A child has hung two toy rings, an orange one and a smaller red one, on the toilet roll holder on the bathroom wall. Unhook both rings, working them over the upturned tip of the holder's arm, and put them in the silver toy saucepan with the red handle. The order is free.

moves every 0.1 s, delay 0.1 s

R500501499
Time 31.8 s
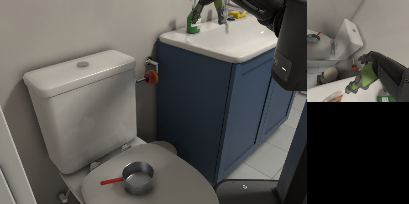C531 R552554499500600500400500504084t516498613i525600610m507602614r489602610l471598591e544509434

hold
Rr499492502l500498501
Rr498467499l501481506
Ri501500500r499447480l502457498
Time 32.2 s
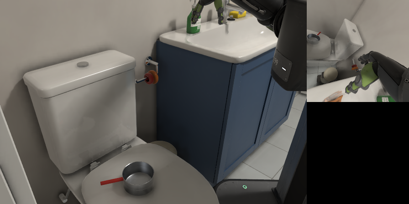C531 R552554499500600499400500505084t516498613i525600610m507602614r488600611l471597591e544509434

Rr500454457l503450477
Rr501477456l503466463
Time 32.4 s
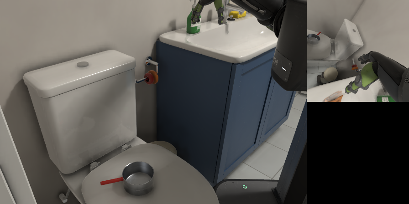C531 R552554499500600499400500505084t516498613i525600610m507602614r487569609l471578597e544509434

Rl501488469
Rr500501490
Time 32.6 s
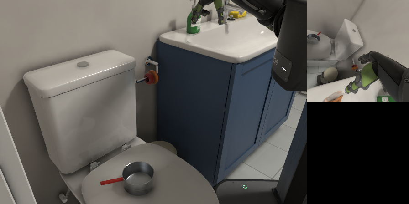C531 R552554499500600499400500505084t516498613i526600610m507602614r488545575l474545574e544509434

Rr500500496l500500495
R500501500r500500498
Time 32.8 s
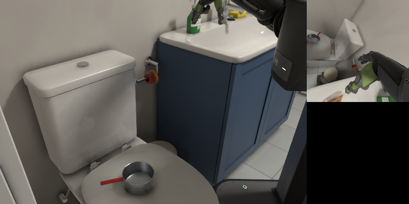C531 R552554499500600499400500505084t516498613i526600610m507602614r488546566l474544561e544509434

R497503502502499501500
R493506505504497502500
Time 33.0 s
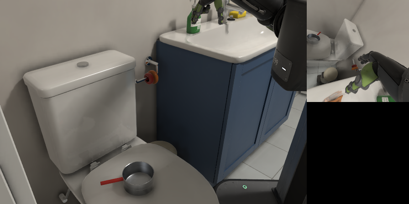C531 R552554499500600499400500505084t516498613i526600610m507602614r488546564l474544559e544509434

R489509508505496503500
R485513511507495504500
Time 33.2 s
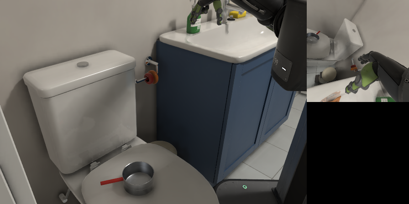C531 R551555500499600502400499503084t516498613i526600610m507602614r488546564l474544558e544509434

R480517514510493505500
R476520515512493507500
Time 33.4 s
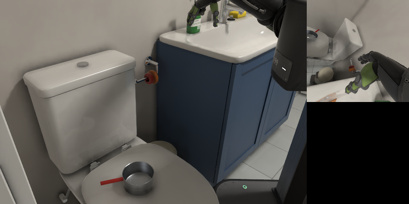C531 R547557503496600507400496499084t516498613i526600610m507602614r488546564l474544558e544510435

R473522516514493508500
R471525518516494509500
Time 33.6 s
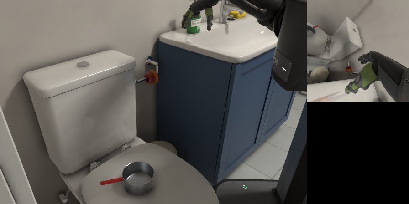C531 R542562506490598515401491493084t516498613i526600610m507602614r488546564l474544558e543511436

R470528518516495510500
R471532518517497510500
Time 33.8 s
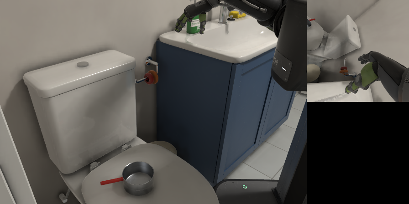C531 R536566510483595525402486487084t516498613i526600610m507602614r488546564l474544558e542513437

R473533517517500509500e495512504
R476535515517503509500e496511504
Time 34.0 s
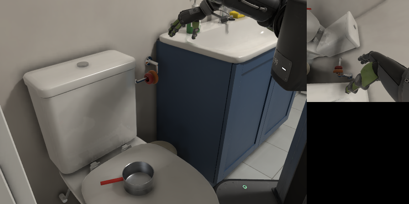C531 R529573515476590536403481482084t516498613i526600610m507602614r488546564l474544558e540516438

R482538513516506508500e495512503
R488551513514508506500t508507503e494516508
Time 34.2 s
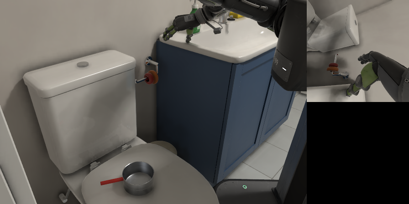C531 R524577518471583548404477481084t509492611i526600610m507602614r488546564l474544558e540518438

R493560514511511506500t519512506e493518514
R493558508504513510500t533515511e494514519
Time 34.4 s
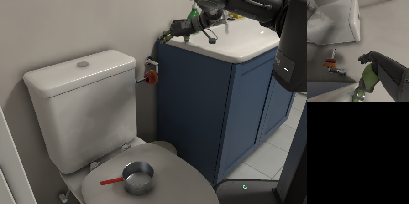C531 R521582520473574561404478484084t490488604i526600610m507602614r488546564l474544558e539519435

R497505505499499502500t540518512
Rt544520512
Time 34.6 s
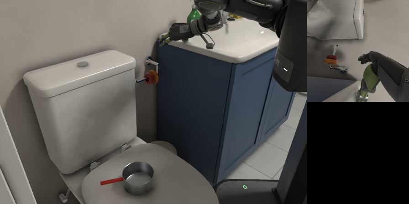C531 R521584521476572565403481486084t486489603i526600610m507602614r488546564l474544558e540520434

Rt542522509
Rt537525507
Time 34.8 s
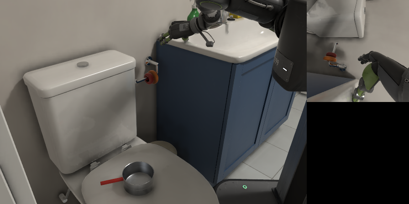C531 R521582522479571567402484486084t497490607i526600610m507602614r488546564l474544558e540519432

R496515499t536526506
R495516498t535529506e497500512
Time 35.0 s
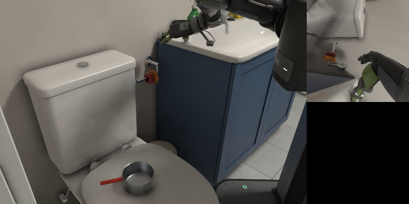C531 R521581522479571567402484486084t499490608i526600610m507602614r488546564l474544558e540519432

R495516498t535530505e501487519
R495516499t535532505e506475527
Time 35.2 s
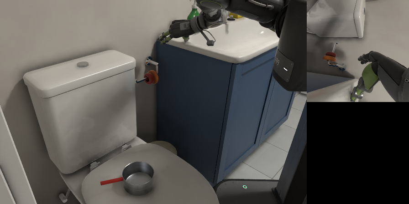C531 R522581522479571567402484485084t500491608i526600610m507602614r488546564l474544558e540518432

Rt535533505e510471531
Rt535534504e513471533
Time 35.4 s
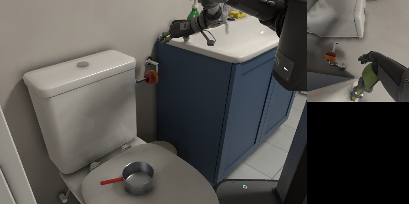C531 R522581522479571567402484486084t500492609i526600610m507602614r488546564l474544558e542513435

R493516498t535535504e516472536
Rt535537504e518475538
